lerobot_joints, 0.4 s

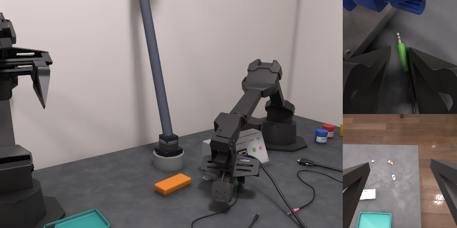R joints -8 -60 127 10 63 167, 263 -466 321, 78 5 -62, 8 -100 2, 66. L joints 67 50 60 1 109 10, 221 81 12, -27 57 -78, 85 52 9, 20. Camera 818 -562 452, -79 55 -27, 57 82 1
{"right_j1.pos": -8.0, "right_j2.pos": -60.2, "right_j3.pos": 126.9, "right_j4.pos": 10.3, "right_j5.pos": 62.7, "right_j6.pos": 166.6, "right_grip.pos": 100, "left_j1.pos": 66.8, "left_j2.pos": 50.0, "left_j3.pos": 60.4, "left_j4.pos": 1.4, "left_j5.pos": 108.6, "left_j6.pos": 9.9, "left_grip.pos": 30}

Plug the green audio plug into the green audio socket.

{"right_j1.pos": -8.0, "right_j2.pos": -60.2, "right_j3.pos": 126.9, "right_j4.pos": 10.3, "right_j5.pos": 62.7, "right_j6.pos": 166.6, "right_grip.pos": 100, "left_j1.pos": 67.2, "left_j2.pos": 50.0, "left_j3.pos": 60.4, "left_j4.pos": 1.5, "left_j5.pos": 108.5, "left_j6.pos": 9.9, "left_grip.pos": 4}
